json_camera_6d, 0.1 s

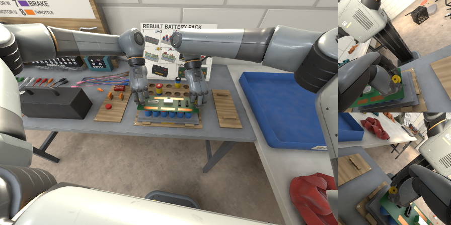R 119 -48 535, 0 62 78, 21 76 -61, 17, tips 16 31 123, 25 65 125, 6 64 124, -13 40 65. L -126 -58 542, 1 63 78, -21 -76 62, 22, tips 17 -26 123, 25 -63 125, 6 -65 125, -13 -40 66. Base. Head 9 52. Camera 496, 0 -62 -78
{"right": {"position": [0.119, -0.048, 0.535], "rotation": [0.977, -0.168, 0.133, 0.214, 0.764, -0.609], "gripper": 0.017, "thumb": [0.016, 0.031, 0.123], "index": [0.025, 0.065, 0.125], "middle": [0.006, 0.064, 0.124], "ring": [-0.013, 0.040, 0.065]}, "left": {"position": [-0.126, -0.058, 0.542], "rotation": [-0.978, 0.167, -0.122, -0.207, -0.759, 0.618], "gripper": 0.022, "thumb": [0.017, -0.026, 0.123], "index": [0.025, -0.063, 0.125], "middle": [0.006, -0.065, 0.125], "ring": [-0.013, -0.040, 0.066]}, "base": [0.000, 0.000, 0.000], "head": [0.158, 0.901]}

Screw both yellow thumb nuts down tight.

{"right": {"position": [0.121, -0.047, 0.534], "rotation": [0.971, 0.187, -0.148, -0.238, 0.759, -0.606], "gripper": 0.002, "thumb": [0.019, 0.048, 0.118], "index": [0.024, 0.056, 0.122], "middle": [0.006, 0.056, 0.122], "ring": [-0.013, 0.040, 0.062]}, "left": {"position": [-0.126, -0.058, 0.542], "rotation": [-0.969, -0.188, 0.158, 0.245, -0.756, 0.606], "gripper": 0.009, "thumb": [0.018, -0.036, 0.121], "index": [0.025, -0.060, 0.123], "middle": [0.006, -0.058, 0.123], "ring": [-0.013, -0.040, 0.065]}, "base": [0.000, 0.000, 0.000], "head": [0.157, 0.900]}
